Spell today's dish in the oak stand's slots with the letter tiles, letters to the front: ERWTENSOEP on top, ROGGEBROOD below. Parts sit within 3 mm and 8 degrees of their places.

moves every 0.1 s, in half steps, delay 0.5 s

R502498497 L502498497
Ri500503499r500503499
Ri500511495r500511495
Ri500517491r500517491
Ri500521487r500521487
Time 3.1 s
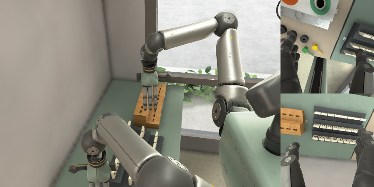C535 R506660468499600500502500400126t500425645i523574647m500574647r477574647e582576471 L462684367501600500500500600126t500576645i523426647m500426647r477426647e508590307

Ri500517489r500517489
Ri500512492r500512492
Ri500507494r500507494
Ri500504496r500504496
hold
R503494500 L503496500
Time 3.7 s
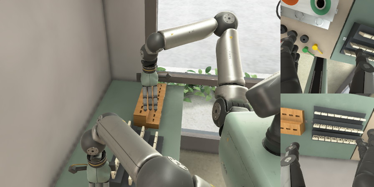C535 R506660467499600500502500400126t500425645i523589639m500574647r477589639e582576471 L462684367501600500499500600126t500576645i523426647m500426647r477426647e508590307

R503486500e496488499 L503486500e499492504
R502474497e496476502 L502474497e498478503
R504464495e496466502 L502464497e498466503
R504456498e496460499 L504458498e499462504
R504448498e496454495 L504448498e504456505
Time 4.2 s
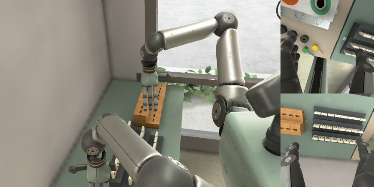C535 R506659467499600500502500400126t500424645i523602630m500574647r477602630e582576471 L462684367501600500499500600126t500576645i523426647m500426647r477426647e508590307

R502448497e495454496 L502448497e504456505
R502452497e496456499 L502452497e501460506
R502458497e494460501 L502458497e499464504
R501458498e494460501 L501458498e499462504
R503458500e494460501 L501458498e499460504
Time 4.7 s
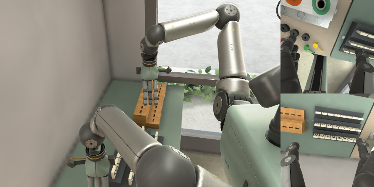C535 R506651468499600500502500400126t500424645i523602629m500574647r477602629e582568470 L463675367501600500499500600126t500576645i523426647m500426647r477426647e508583307

R504456498e494458501 L502456497e499460504
R504460498e494460501 L504460498e499462504
R502458497e494460501 L504460498e499464504
R502458497e494460501 L502458497e499464504
R502458497e494460501 L502458497e499464504
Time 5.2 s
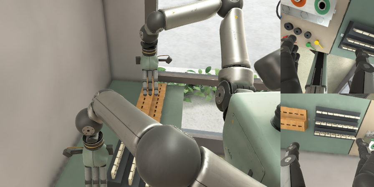C535 R506638468499600500502500400126t500424645i523602629m500574647r477602629e582557470 L462662367501600500499500600126t500576645i523426647m500426647r477426647e509571307

R502458497e496458499 L502456497e499462504
R502458497e494458501 L504458498e499462504
R504458498e494460501 L504458498e499462504
R504456498e494460501 L504458498e501462506
R504460498e494462501 L502462497e498464506
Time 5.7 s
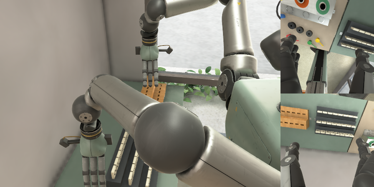C535 R506627468499600500502500400126t500424645i523602629m500574647r477602629e582545470 L462651367501600500499500600126t500576645i523426647m500426647r477426647e509560307

R502470497e494464505 L502470497e496468505
R502484497e494478505 L502484497e496482505
hold
hold
hold
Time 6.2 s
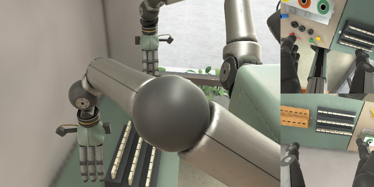C535 R506616468499600500502500400126t500424645i523602629m500574647r477602629e582534470 L463640367501600500499500600126t500576645i523426647m500426647r477426647e509549307

hold
L504496498
R502494497500496500500t500503500m500498500
R502494497500486500500t500506500m500494500
R502494497500482500500t500509500m500491500
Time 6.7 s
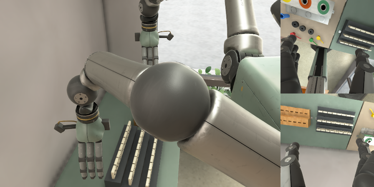C535 R506613468500600500502500400126t500424645i523602629m500574647r477602629e582529471 L462638367501600500499500600126t500576645i523426647m500426647r477426647e508544307

R504496498500488500500t500510500m500490500
Rt500510500m500489500
Rt500508500m500489500
Rt500507499m500489499
Rt500506499m500489499
Rt500506500m500489500
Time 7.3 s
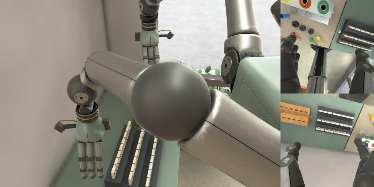C535 R506613468500600500508500400123t500429645i523602629m500569647r477602629e582529470 L462637367501600500499500600126t500576645i523426647m500426647r477426647e508544308

R505496494t500507500m500489500
Rt500508500m500489500
Rt500509500m500488500
Rt500509499m500488500
Rt500509500m500488500
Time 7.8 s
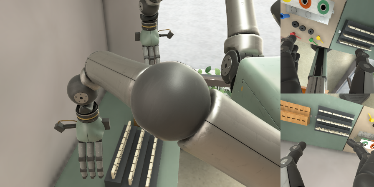C535 R506613468500600499512500401092t500442645i523602629m500551646r477602629e582528470 L462637367501600500499500600126t500576645i523426647m500426647r477426647e508544308

Rt500509500m500488500
Rt500509500m500488500
Rt500510500m500494500 B499498501
Rt500511500m500495500 B496492504
R504496498t500512500m500496500 B492483508
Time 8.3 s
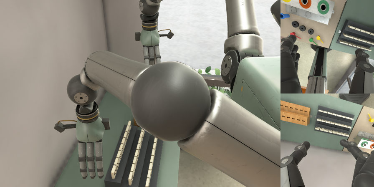C535 R507612467500600499512500401066t500452645i523602629m500535647r477602629e582528470 L462637367501600500499500600126t500576645i523426647m500426647r477426647e508544308

Rt500512500m500497500 B488475512
Rt500512500 B484468516
Rt500503499i500500501m500495499r500500501 B481460519
R505500504t500506498i500498502m500488496r500498502 B479454522
Rt500502500i500500501m500501500r500500501 B477450524
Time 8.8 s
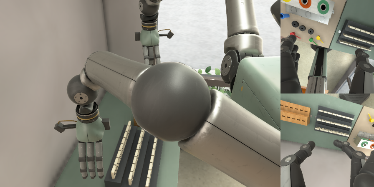C535 R506612467500600500512500401040t500464645i523602629m500522647r477602629e582528471 L463637367501600501499499600126t500576645i523426647m500426647r477426647e509544309

Rt500503500m500499500 L500500497 B475446527
Rt500507498i500496503m500494498r500496503 B474444528
Rt500501500i500501500m500504501r500501500 B474443528
Rt500501501i500501499r500501499 B473442528
B474443527
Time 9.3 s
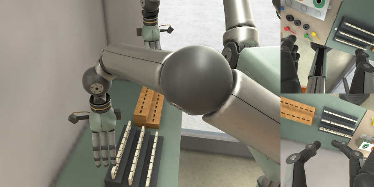C535 R508612481500600500518500402021t500476645i523603629m500515646r477603629e583528489 L471637378501600501493500600126t500576645i523426647m500426647r477426647e520544322

B475446526
B476448525
B478454522
B481460520
B484467517
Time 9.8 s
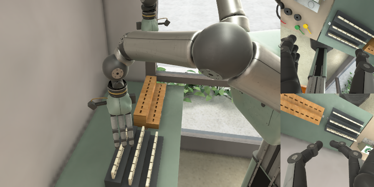C535 R507612503500600499529500404017t500480644i523601630m500515646r477601630e581528518 L481637396501600501482500598126t500576645i523426647m500426647r477426647e537544346

B487473513
B491480509
B495489506
hold
hold
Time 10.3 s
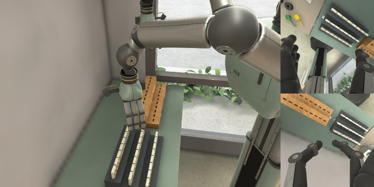C535 R505612522500600499537499407021t500480645i523603629m500518646r477603629e578528543 L489637413501600500473500596126t500576645i523426647m500426647r477426647e549544367

hold
hold
hold
hold
hold
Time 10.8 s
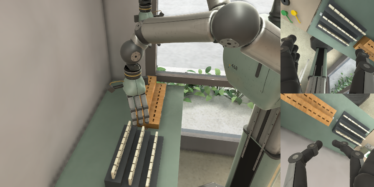C535 R504612528500600499540499408021t500480645i523603629m500518646r477603629e576528551 L491637419501600500470500595126t500576645i523426647m500426647r477426647e552544374

hold
hold
hold
R503498498
R505502504
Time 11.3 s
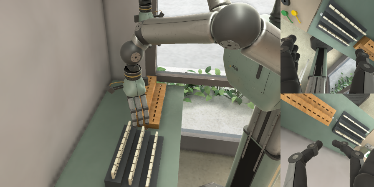C535 R504612527500600499540500408021t500480645i523603629m500518646r477603629e576528551 L491637418501600501470500596126t500576645i523426647m500426647r477426647e552544375

R506510511498502501500 L504498502
R508518517496504501500
R510528523494504502500
R509538526494504502500e504538535
R512550526493504500500e502548539
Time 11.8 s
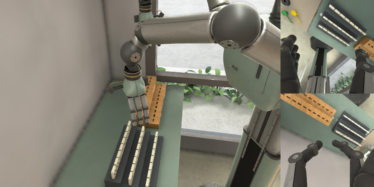C535 R504612527500600499540500408021t500480645i523603629m500518646r477603629e576528551 L491637418501600501470500595126t500576645i523426647m500426647r477426647e552544374

R515562524492502499500e503556543
R516574518490500500500e501566544
R517584510490500500500e495574544
R518594497490496497500e489582541
R518602484490492497500e482592539
